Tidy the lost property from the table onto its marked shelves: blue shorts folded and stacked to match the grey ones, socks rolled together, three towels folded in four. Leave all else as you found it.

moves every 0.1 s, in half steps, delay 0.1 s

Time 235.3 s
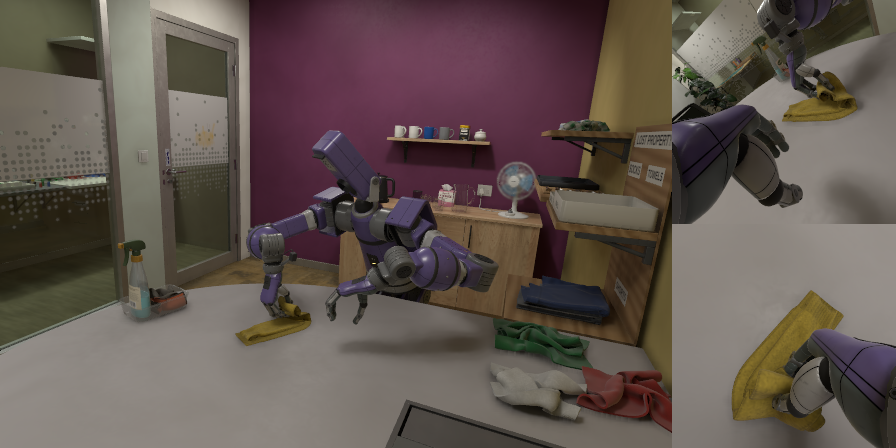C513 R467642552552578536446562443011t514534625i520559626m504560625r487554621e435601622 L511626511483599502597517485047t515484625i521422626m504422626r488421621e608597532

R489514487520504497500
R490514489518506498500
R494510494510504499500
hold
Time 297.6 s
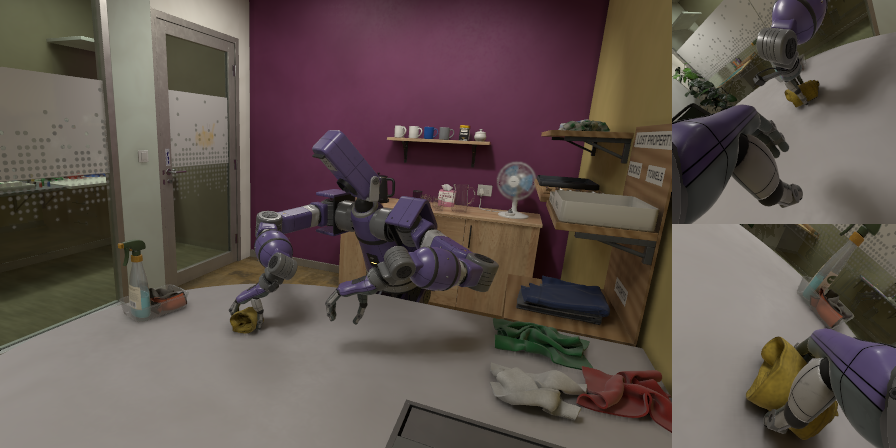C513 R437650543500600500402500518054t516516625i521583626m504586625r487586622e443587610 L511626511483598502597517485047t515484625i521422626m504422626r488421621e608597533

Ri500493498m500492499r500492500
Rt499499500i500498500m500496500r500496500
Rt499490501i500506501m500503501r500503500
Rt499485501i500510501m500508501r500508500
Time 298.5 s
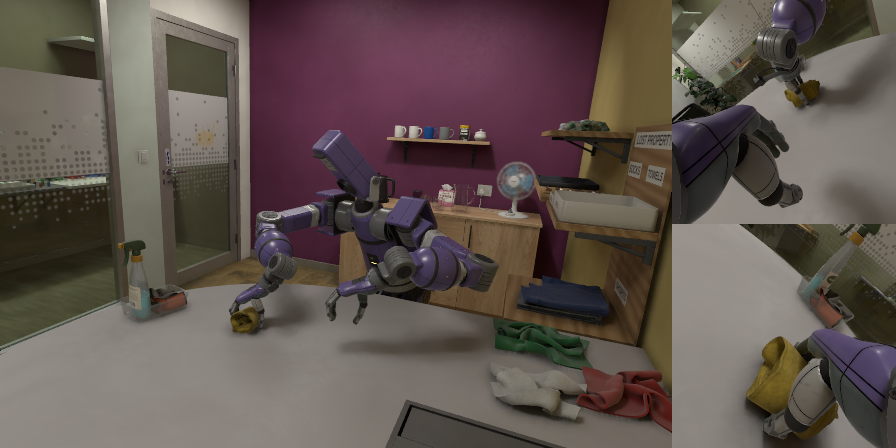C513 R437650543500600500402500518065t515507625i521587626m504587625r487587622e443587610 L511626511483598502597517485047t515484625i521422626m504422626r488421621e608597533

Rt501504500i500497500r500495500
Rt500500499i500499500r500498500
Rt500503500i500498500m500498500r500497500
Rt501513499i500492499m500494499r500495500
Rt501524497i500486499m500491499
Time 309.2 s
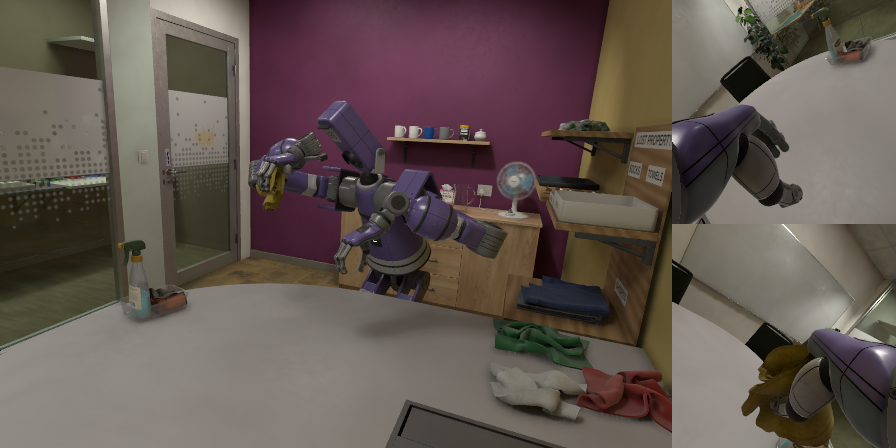C513 R451545557471590468440457433015t515531624i521562625m504561625r488557622e431544637 L515594526492600496592509539047t515484625i521422626m504422626r488421621e613573537

R500456500e507474495 L500456500e497464503
R500458500e508476493 L500456500e497464503
R500458500e510478492 L500456500e498466505
R500462500e511482494 L500462500e498466507
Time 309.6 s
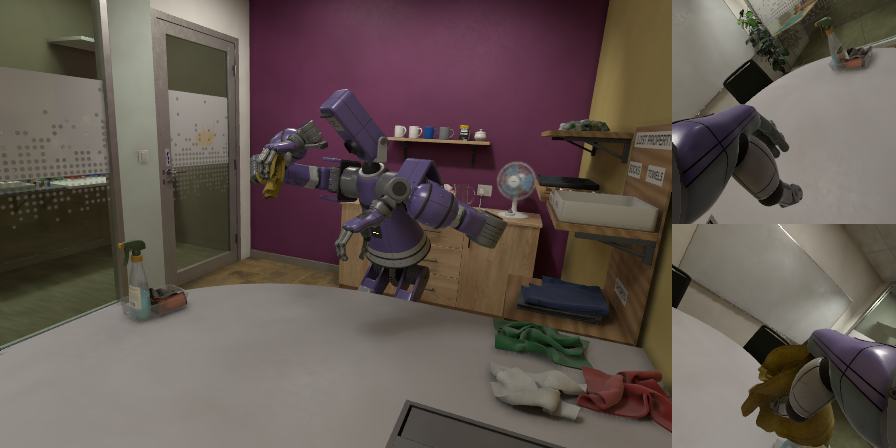C513 R452535557471590468440457433015t515531624i521562625m504561625r488557622e432539636 L515585526492600496592509539047t515484625i521422626m504422626r488421621e612565537

R499472498e509486497 L500472500e501466508
R499484498502500499500e510500492 L500482500e500478506
R497498499e509516488 L500496500e497496503
L500502500
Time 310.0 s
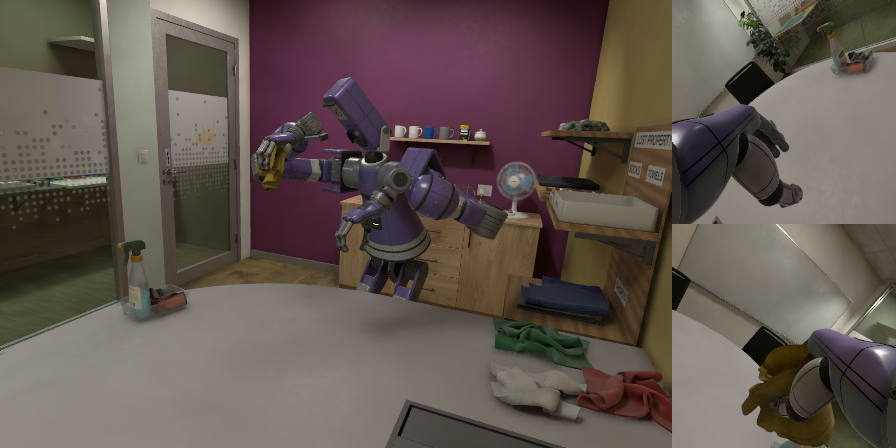C513 R451531557471591469440458432015t515531624i521562625m504561625r488557622e434536634 L515580526492600496592509539047t515484625i521422626m504422626r488421621e612559539

hold
hold
hold
hold
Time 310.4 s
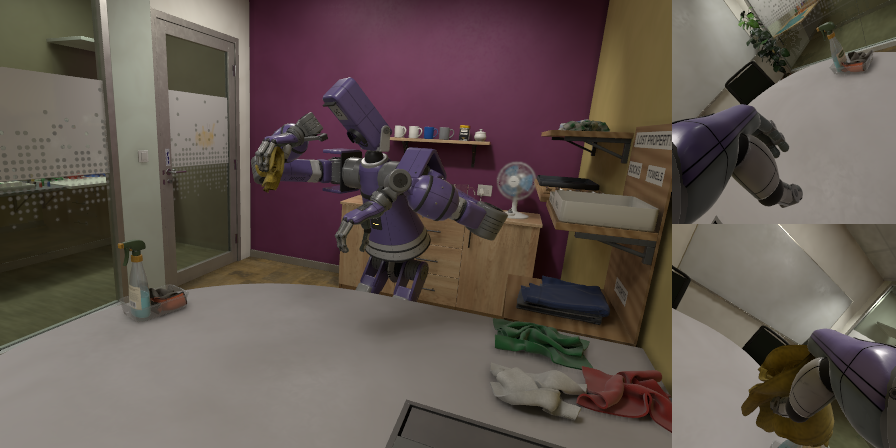C513 R451531557471591469440458433015t515531624i521562625m504561625r488557622e435538633 L515580526492600496592509539047t515484625i521422626m504422626r488421621e612560539

hold
B499500503
R500500500499500498500 B497499510
B495497520
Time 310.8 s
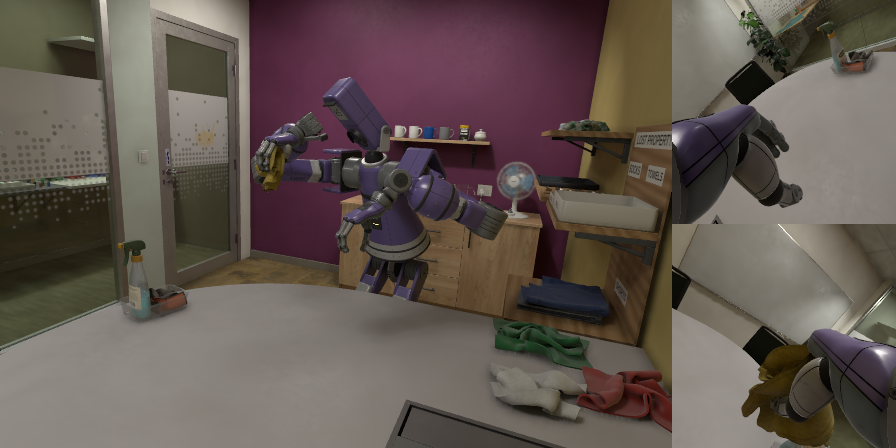C513 R452531556472591469440458432015t515531624i521562625m504561625r488557622e435538633 L515580526492600496592509539047t515484625i521422626m504422626r488421621e612560539

B493495530
B491493540
B489491550
B487490556
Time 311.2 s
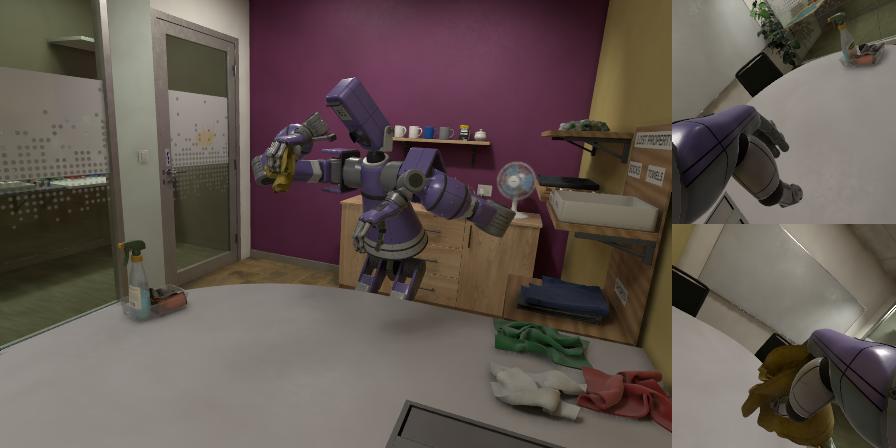C513 R462531551475591466447458427015t515531624i521562625m504561625r488557622e437539627 L528580527492600495587509548047t515484625i521422626m504422626r488421621e622559548

B485489564
B484488570
B483487576
R501498502 B483486577
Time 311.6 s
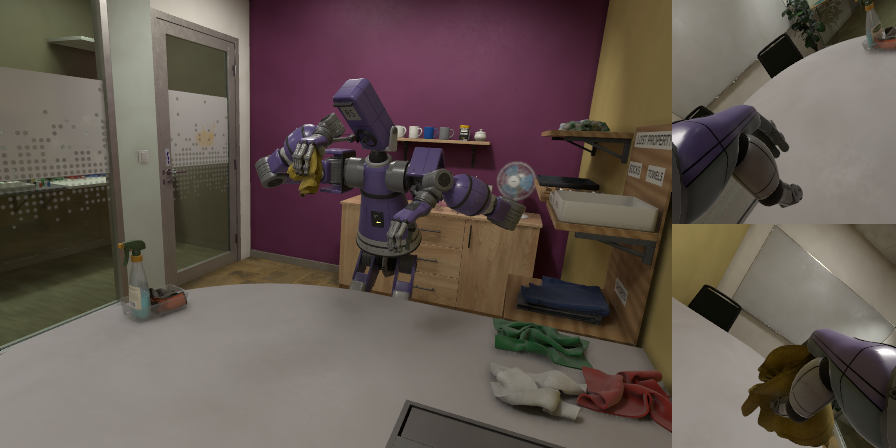C513 R484531544483591462462458418015t515531624i521562625m504561625r488557622e444538614 L553580534493600494576509564047t515484625i521422626m504422626r488421621e640559571

B482486579
B482486582
B482486580
B482486579
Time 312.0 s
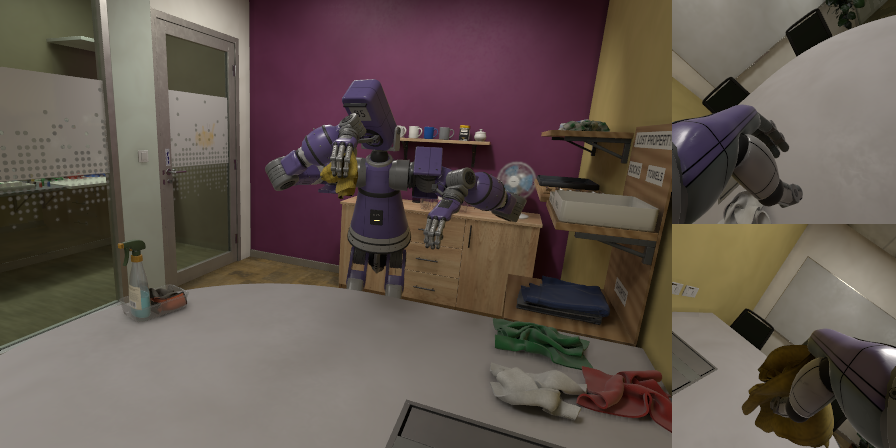C513 R511531541492591459483458411015t515531624i521562625m504561625r488557622e455538599 L581580547495600492559509581047t515484625i521422626m504422626r488421621e656559604

B483487575
B484487571
B486488566
B487490559
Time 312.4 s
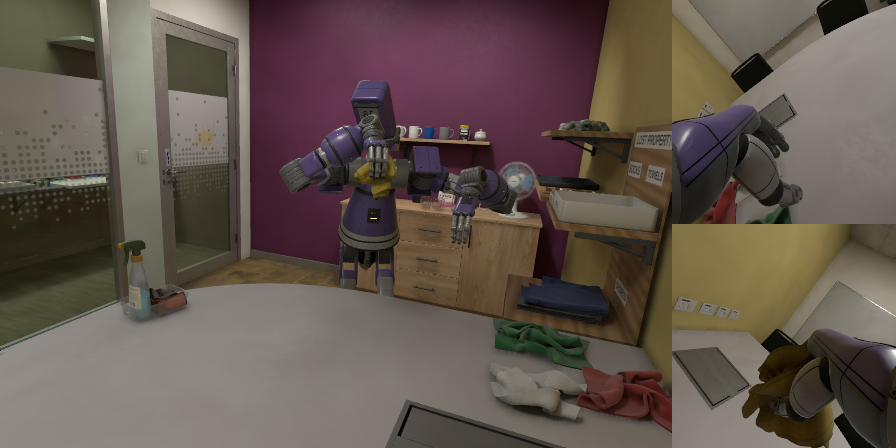C513 R536531544501591458503458409015t515531624i521562625m504561625r488557622e469538589 L603580566496600491539509591047t515484625i521422626m504422626r488421621e664559638

R499500498 B489492551
B490493542
B492494533
B494496523
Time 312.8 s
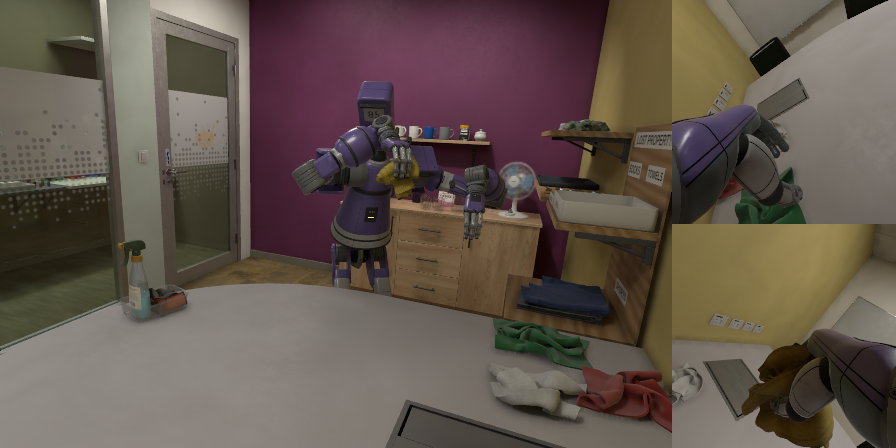C513 R552531548507591459516458411015t515531624i521562625m504561625r488557622e480538583 L615580580498600491526509596047t515484625i521422626m504422626r488421621e664559662

B497498513
B499500506
B501502508
B502503516
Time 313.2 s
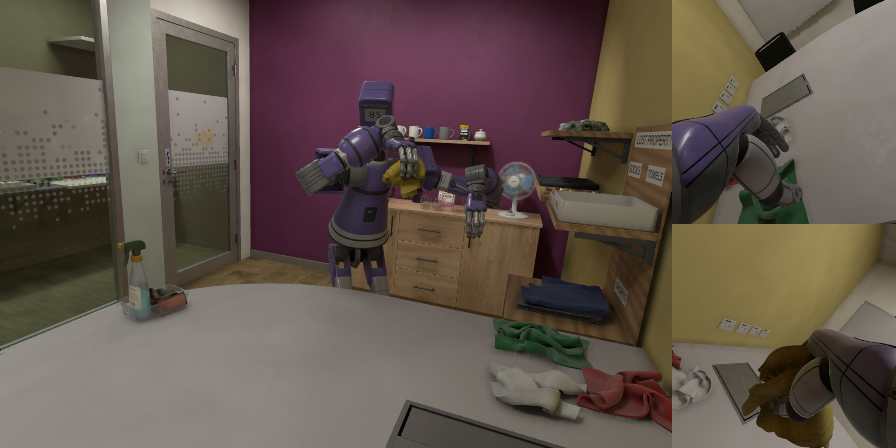C513 R556531550509591459519458411015t515531624i521562625m504561625r488557622e484538582 L617580584498600491522509597047t515484625i521422626m504422626r488421621e664559670

B502505526
B502507535
B503509544
B504511553
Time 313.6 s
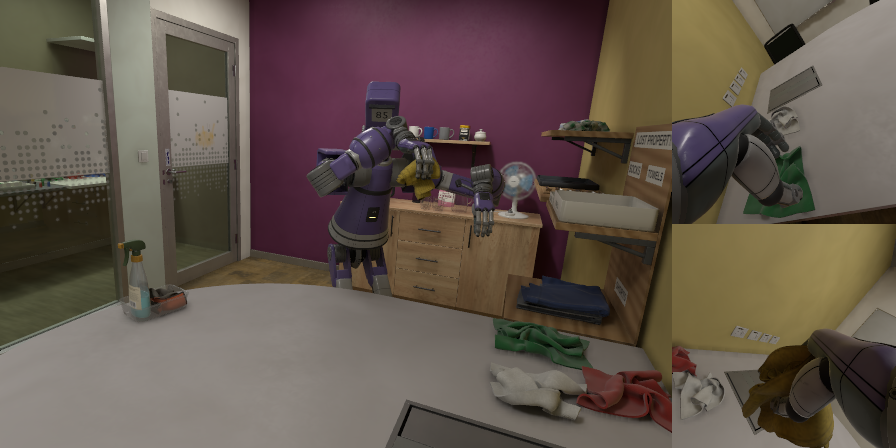C513 R569531551513591460527458413015t515531624i521562625m504561625r488557622e493538578 L628580590499600491514509599047t515484625i521422626m504422626r488421621e667559678

B504512558
B504513566
B504514570
B504516576
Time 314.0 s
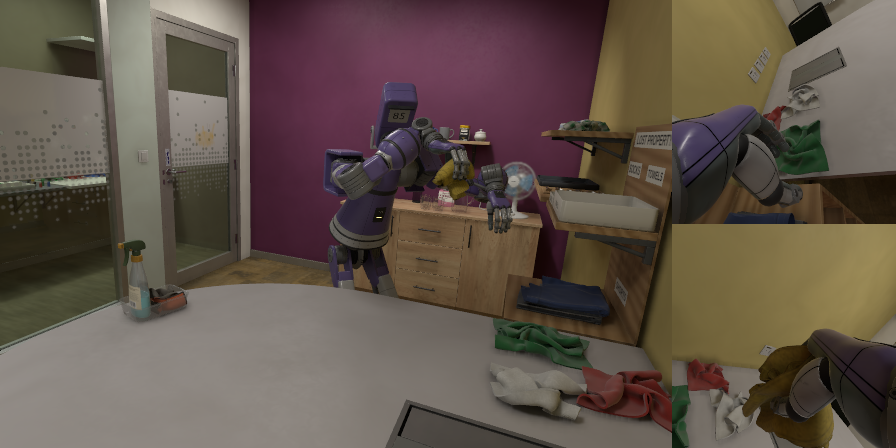C513 R599531559520591463542458420015t515531624i521562625m504561625r488557622e517538571 L649580608501600491496509599047t515484625i521422626m504422626r488421621e671559699

B505516577
B505516580
B505516581
B505517583
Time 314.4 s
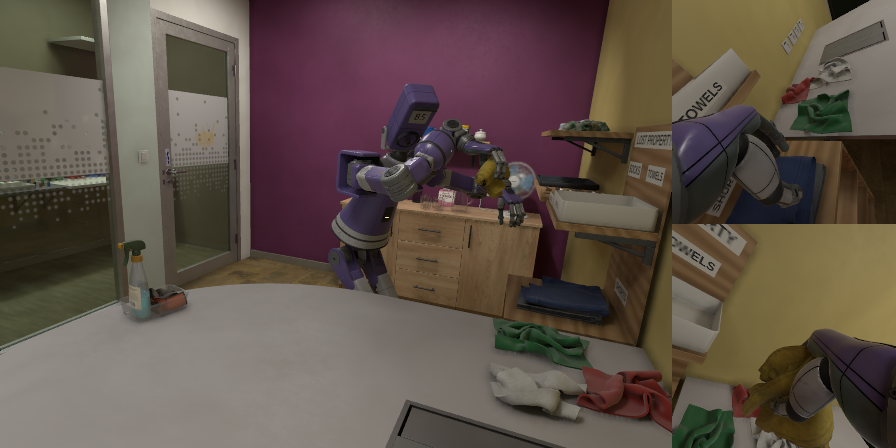C513 R634531576528591468559458431015t515531624i521562625m504561625r488557622e551538569 L671580635503600491473509596047t515484625i521422626m504422626r488421621e671559730

B505517583
B505517580
B505516575
B505515572
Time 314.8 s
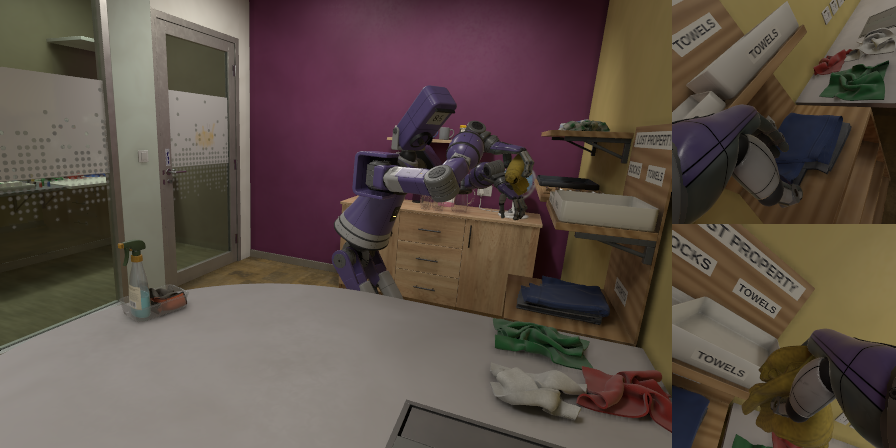C513 R665531603534591476574458448015t515531624i521562625m504561625r488557622e586538576 L687580669505600492450509586047t515484625i521422626m504422626r488421621e664559761

B504513567
B504512563
B504511556
B503510548
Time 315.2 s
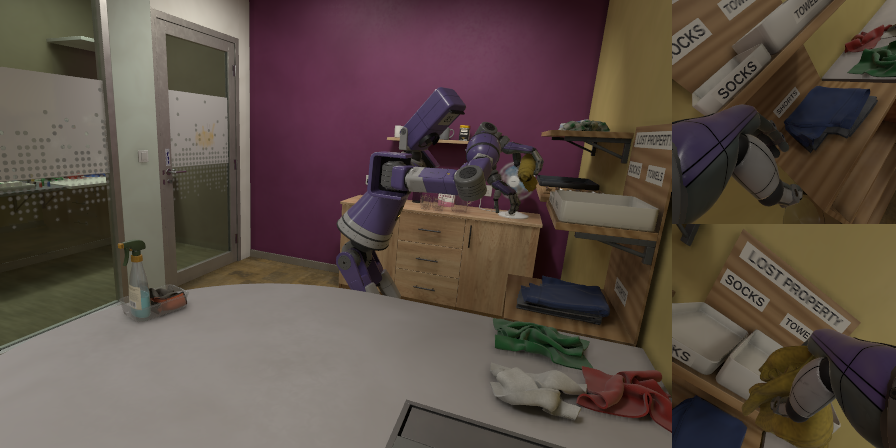C513 R684531628539591483583458464015t515531624i521562625m504561625r488557622e614538587 L693580698506600493434509575047t515484625i521422626m504422626r488421621e652559784

B503509541
B502506530
B501504521
B501502512
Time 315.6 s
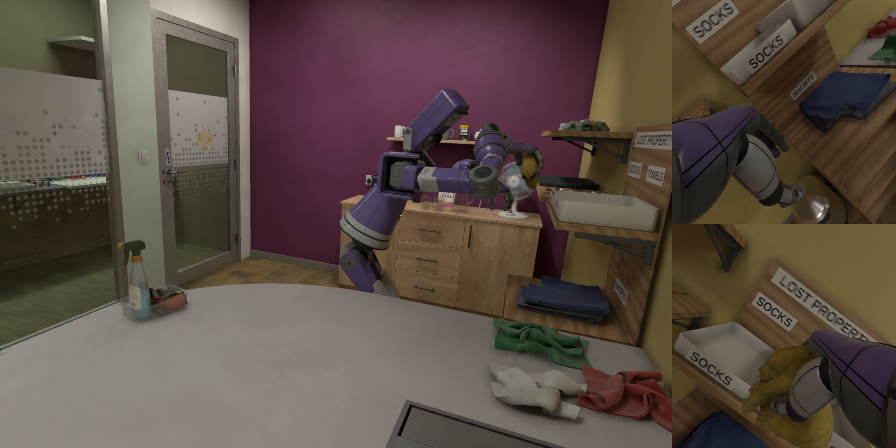C513 R693531645540591487587458473015t515531624i521562625m504561625r488557622e629538597 L694580715507600494427509567047t515484625i521422626m504422626r488421621e642559797

hold
hold
hold
hold
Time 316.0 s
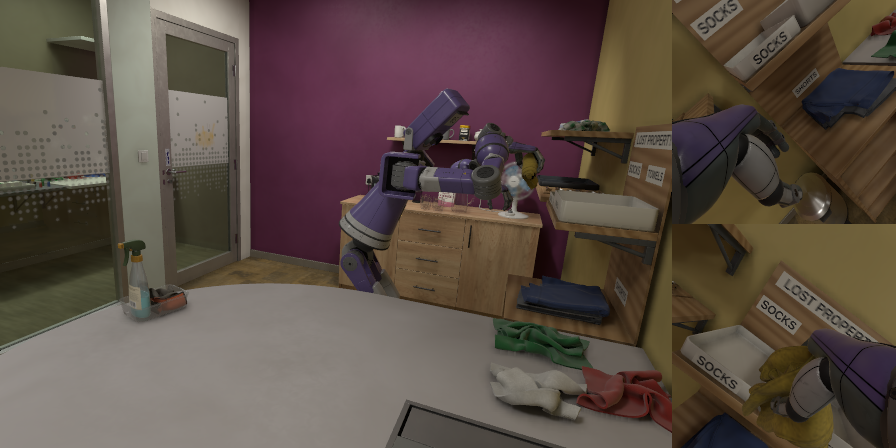C513 R694531646540591488587458474015t515531624i521562625m504561625r488557622e631538599 L694580717507600494426509566047t515484625i521422626m504422626r488421621e641559799

hold
hold
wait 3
B502500500
B504500500
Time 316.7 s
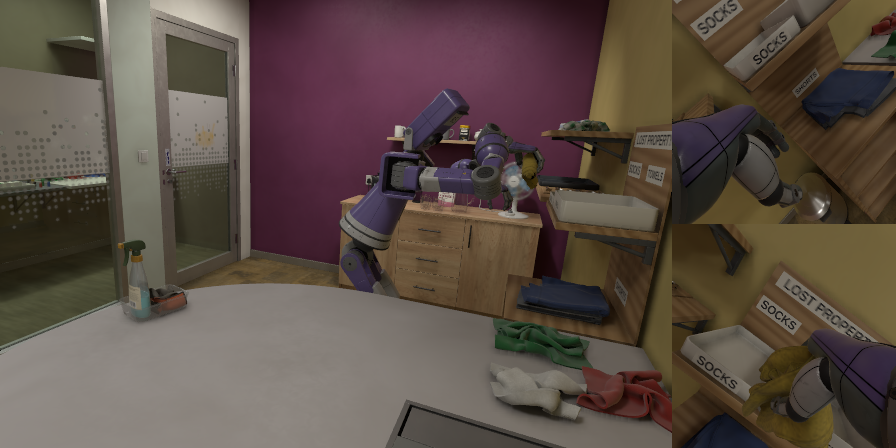C513 R694531646540591488587458474015t515531624i521562625m504561625r488557622e631538599 L694580717507600494426509566047t515484625i521422626m504422626r488421621e641559799

B505501500
B506501500
B507501500
B509501500
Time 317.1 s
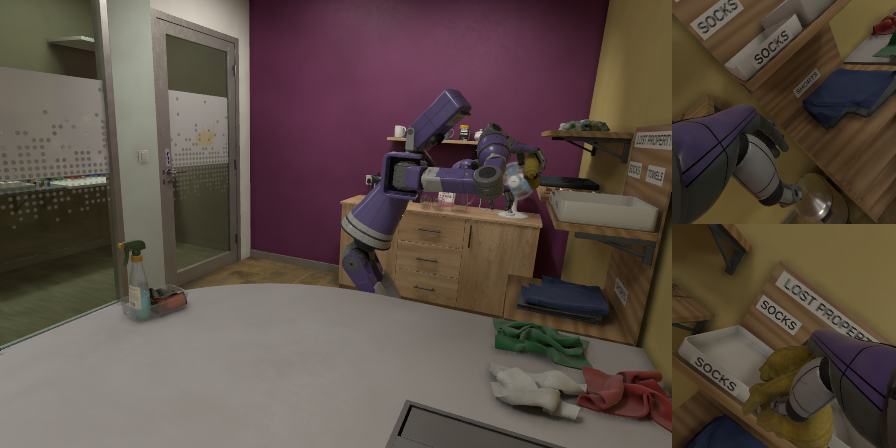C513 R696531646540591488587458474015t515531624i521562625m504561625r488557622e633538598 L696580716507600494426509566047t515484625i521422626m504422626r488421621e643559799

B509502500
B510502499
B510501499
B511501500
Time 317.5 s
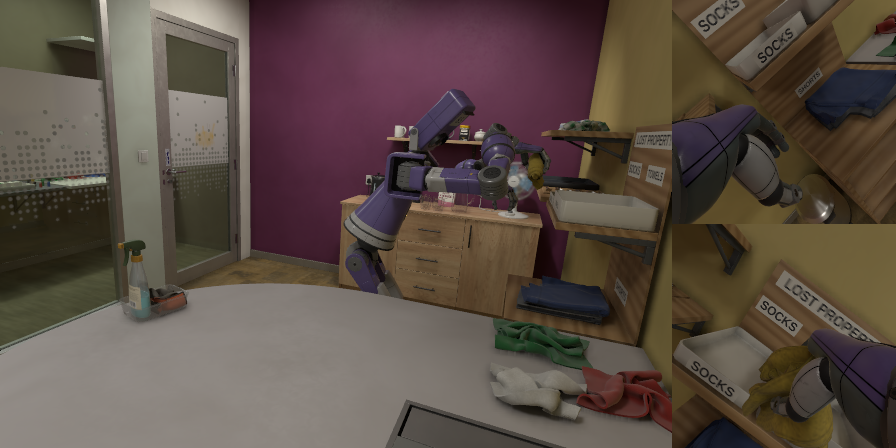C513 R700531646540591488587458474015t515531624i521562625m504561625r488557622e637538598 L700580716507600494426509566047t515484625i521422626m504422626r488421621e647559798

B510501500
B510502500
B509502500
B508501500
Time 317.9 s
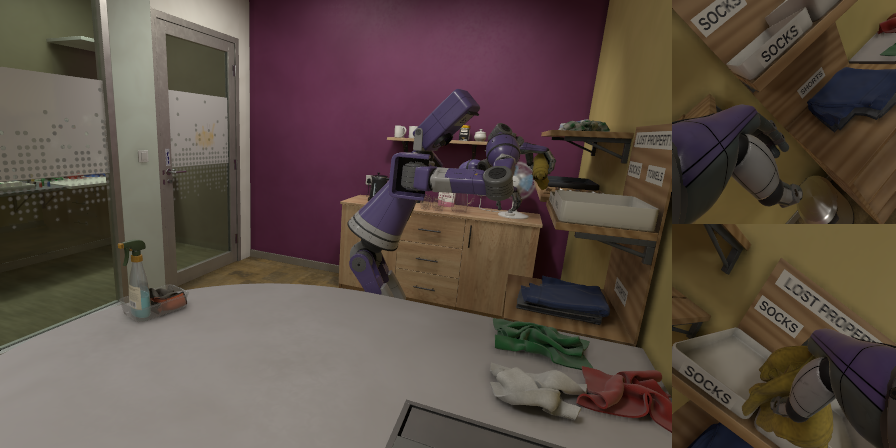C513 R704531645540591488587458474015t515531624i521562625m504561625r488557622e641538597 L704580715507600494426509566047t515484625i521422626m504422626r488421621e651559797

B507501500
B506501500
B505500500
B504500500
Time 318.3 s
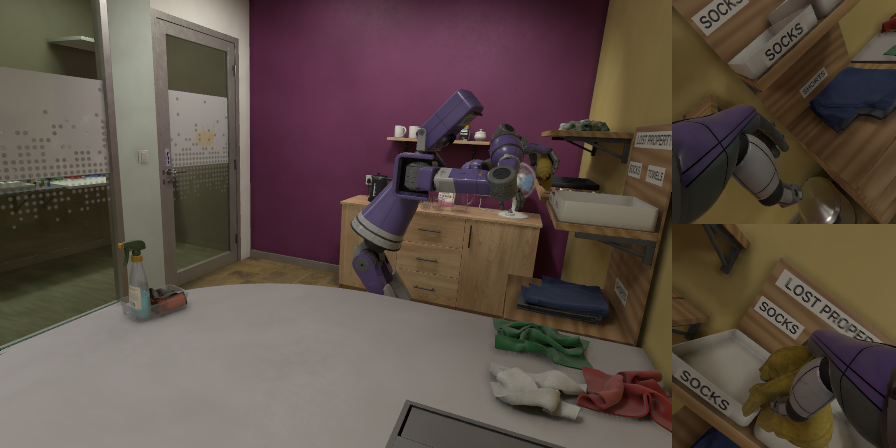C513 R707531644540591488587458474015t515531624i521562625m504561625r488557622e645538597 L707580715507600494426509566047t515484625i521422626m504422626r488421621e654559797

hold
hold
B502501500
B505501500
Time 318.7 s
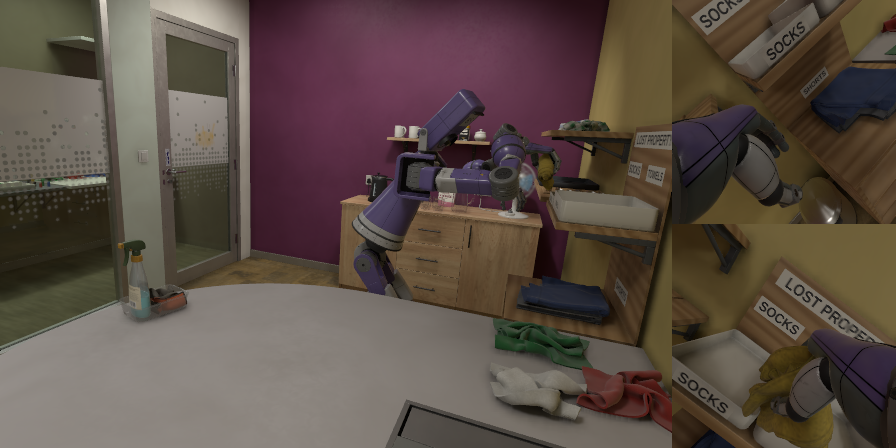C513 R708531644540591488587458474015t515531624i521562625m504561625r488557622e646538596 L708580714507600494426509566047t515484625i521422626m504422626r488421621e655559797

B507501500
B509501500
B509501499
B509501499
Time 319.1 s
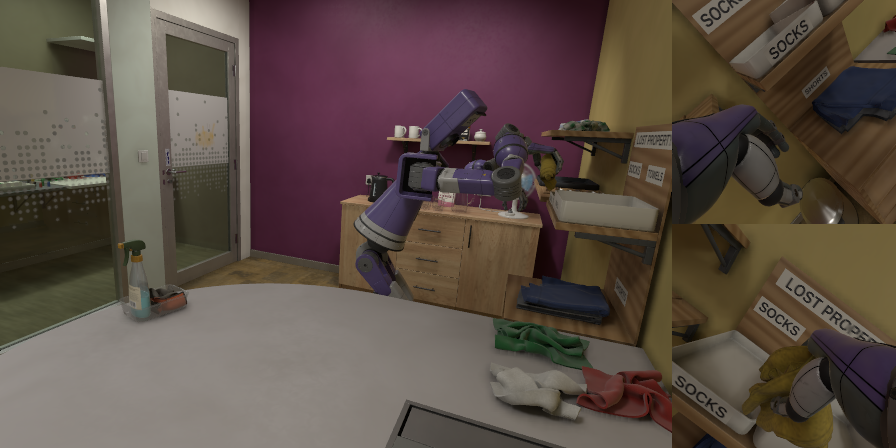C513 R711531644540591488587458474015t515531624i521562625m504561625r488557622e648538596 L711580714507600494426509566047t515484625i521422626m504422626r488421621e658559796

B508501500
B507501500
B505501500
hold
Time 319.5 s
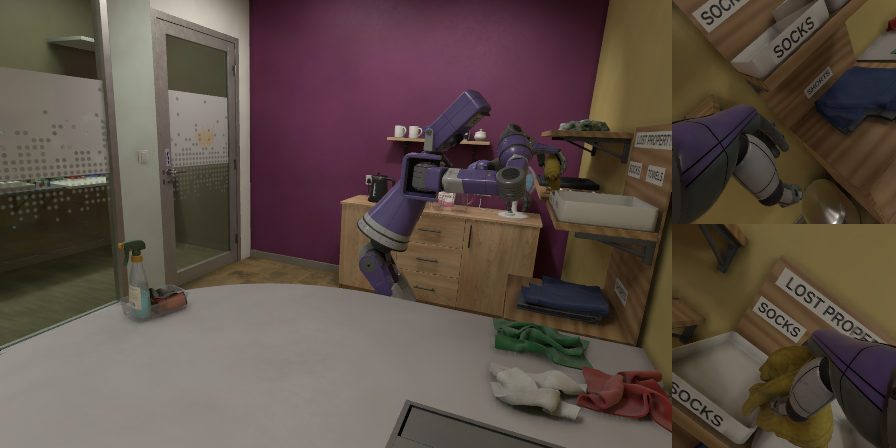C513 R714531643540591488587458474015t515531624i521562625m504561625r488557622e652538595 L715580713507600494426509566047t515484625i521422626m504422626r488421621e662559796

hold
hold
hold
hold
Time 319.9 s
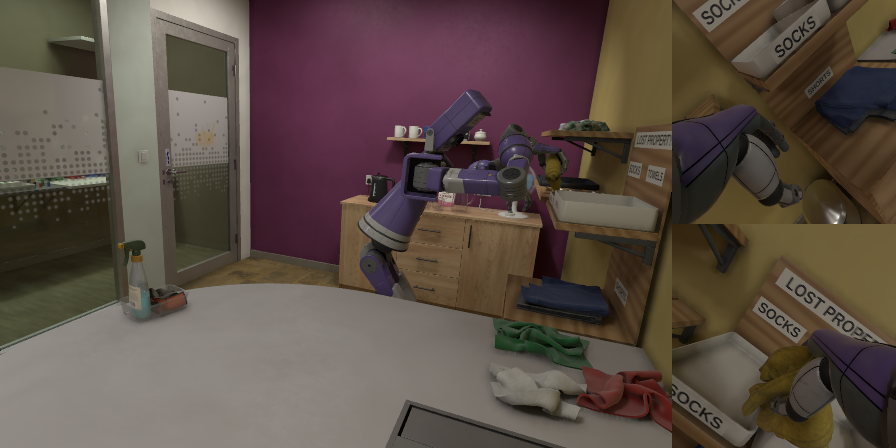C513 R715531643540591488587458474015t515531624i521562625m504561625r488557622e652538595 L715580713507600494426509566047t515484625i521422626m504422626r488421621e662559796

R531504508499500498500
R558506515499500496500
R572510519499500496500
R570510518498500494500
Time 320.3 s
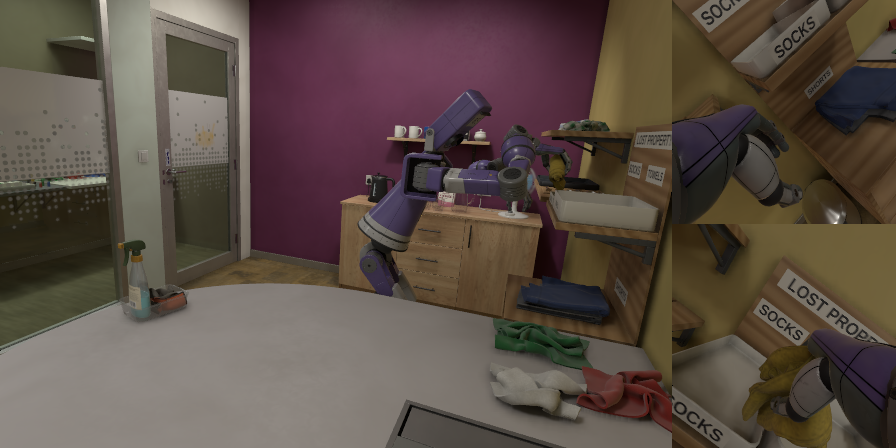C513 R721531645541590488586457474015t515531624i521562625m504561625r488557622e654539598 L715580713507600494426509566047t515484625i521422626m504422626r488421621e662559796

R570508518498500494500
R570508518498500494500
R567516515
R561526510501502497500e514504527
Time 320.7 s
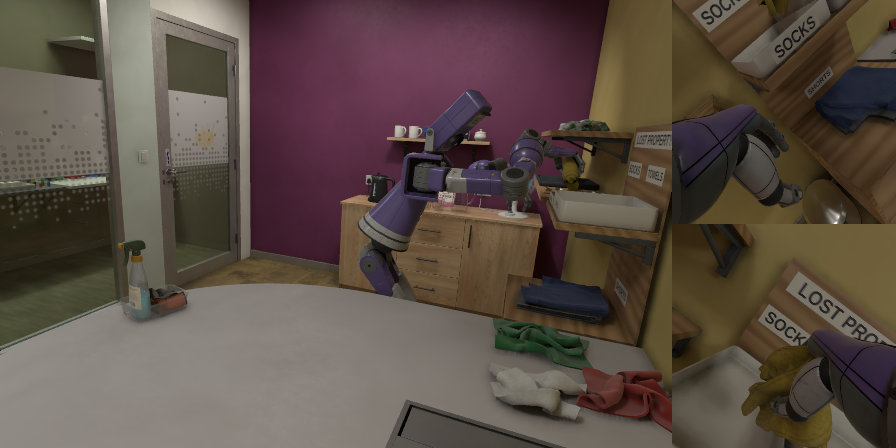C513 R736533648544589486585454474015t515531624i521562625m504561625r488557622e659539605 L715580713507600494426509566047t515484625i521422626m504422626r488421621e662559796

R558530509e514504529
R556528510499502498500e513504531
R556528510499504498500
R554528509
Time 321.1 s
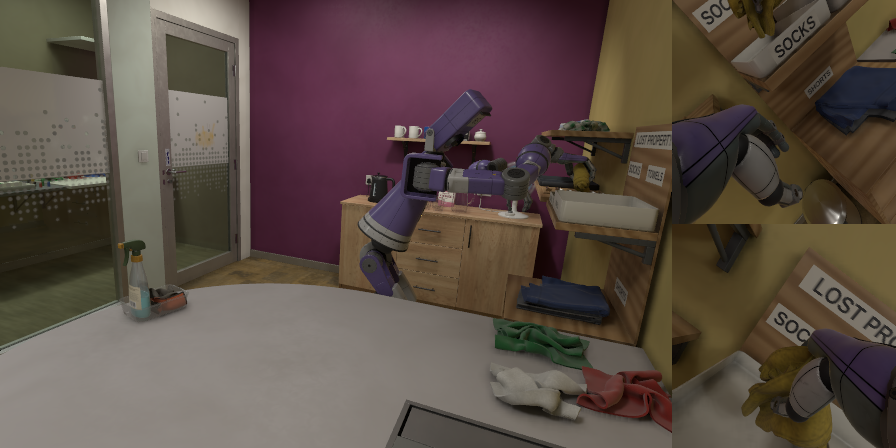C513 R749539650544589486584454473015t515531624i521562625m504561625r488557622e662540612 L715580713507600494426509566047t515484625i521422626m504422626r488421621e662559796

R534518505
hold
R500500500
hold
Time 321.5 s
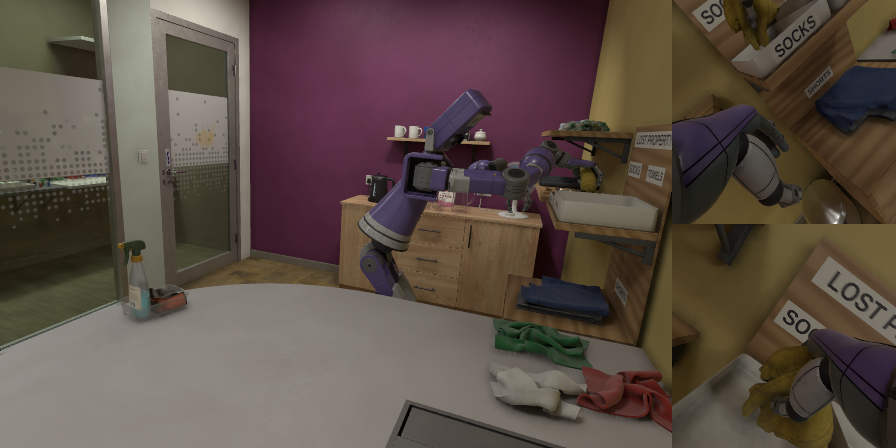C513 R756542651544588485584453472015t515531624i521562625m504561625r488557622e664541617 L715580713507600494426509566047t515484625i521422626m504422626r488421621e662559796

hold
hold
R502508499
R503518497
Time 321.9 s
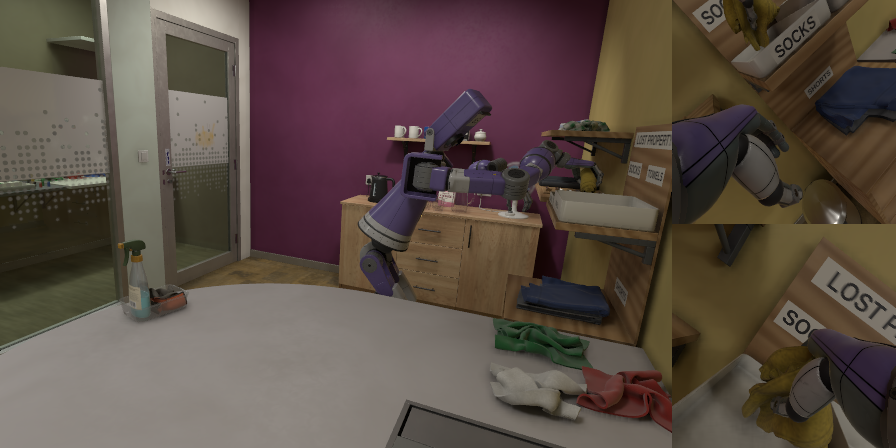C513 R756543651545588485584453472015t515531624i521562625m504561625r488557622e663541617 L715580713507600494426509566047t515484625i521422626m504422626r488421621e662559796

R505522496
R506520498
R506520498
R504520499
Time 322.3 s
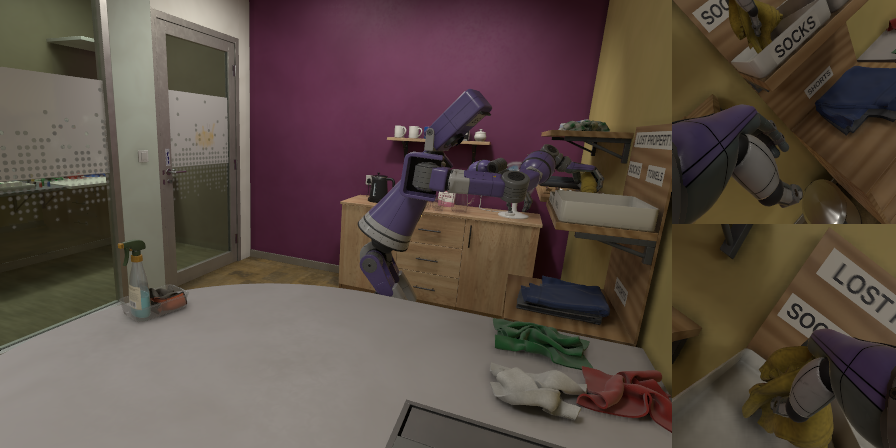C513 R757547651544588485584453472015t515531624i521562625m504561625r488557622e663543616 L715580713507600494426509566047t515484625i521422626m504422626r488421621e662559796

R498518501501500504500
R492516503503500508500
R489516504503500509500
R487516507503500509500
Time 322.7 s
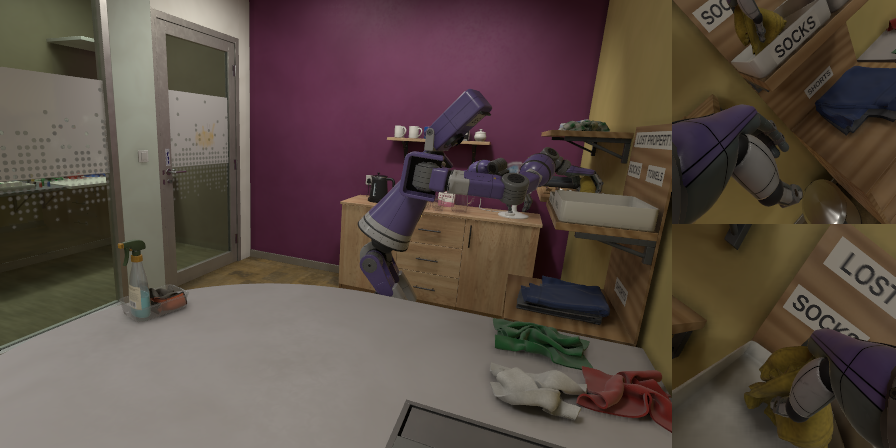C513 R757551651541590486585456471015t515531624i521562625m504561625r488557622e663545616 L715580713507600494426509566047t515484625i521422626m504422626r488421621e662559796

R487516507503500509500
R489516506501500508500
R489516504501500510500
R489514504504500511500
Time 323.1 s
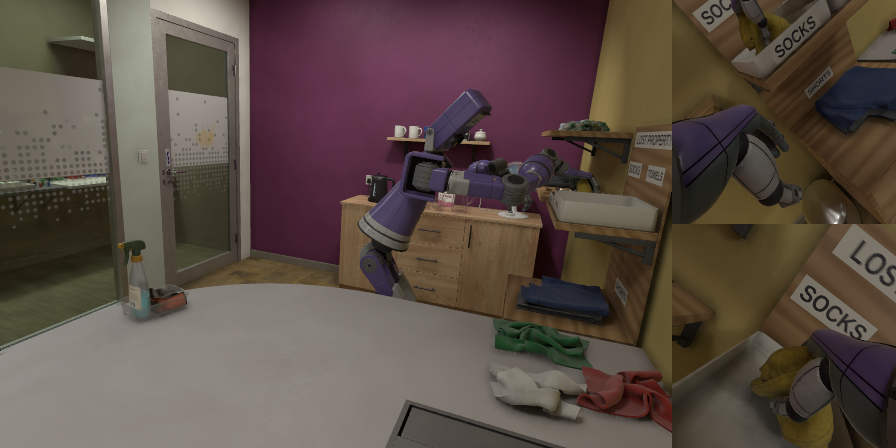C513 R754555652536593488588462471015t515531624i521562625m504561625r488557622e663546616 L715580713507600494426509566047t515484625i521422626m504422626r488421621e662559796

R491510503505500515500
R495508504507500521500
R497506503508500523500e508478516
R496506501506500523500
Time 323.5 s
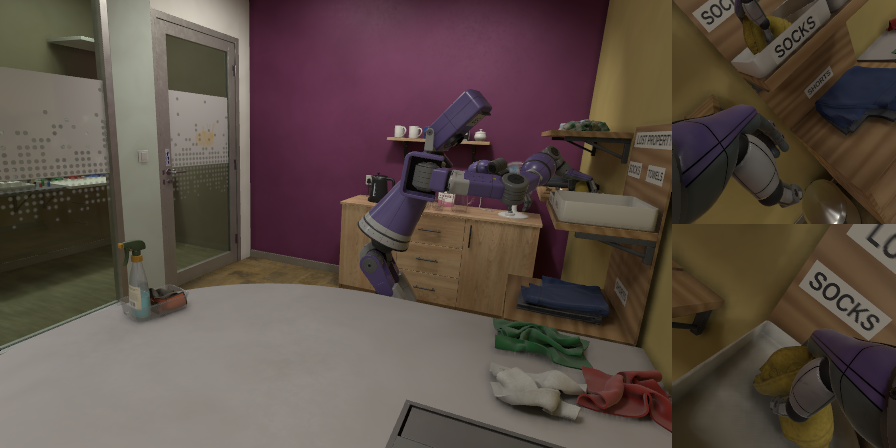C513 R752557653523597493592475469015t515531624i521562625m504561625r488557622e664545618 L715580713507600494426509566047t515484625i521422626m504422626r488421621e662559796

R496506501507500525500
R497506503508500523500
R498504501505500513500
hold
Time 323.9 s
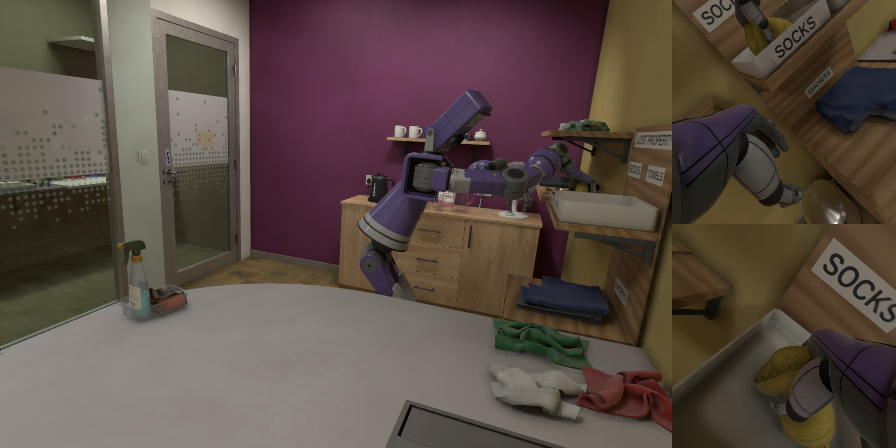C513 R750559654507600498595493468015t515531624i521562625m504561625r488557622e665541623 L715580713507600494426509566047t515484625i521422626m504422626r488421621e662560796

hold
R502502499i500501500
R504502499t500499500m500501500r500502500
R506500498t500495500i500505500m500506500r500508500
R506500498t500497500i500504500m500505500r500508500
